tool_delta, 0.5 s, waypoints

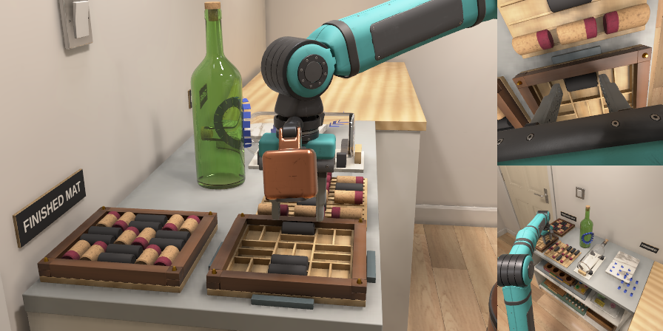R 66 354 828, 0 100 0, 98 0 -19, 57. Camera 405, -1 32 95, 100 3 0

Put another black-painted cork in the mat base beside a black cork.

R701453484500500501500
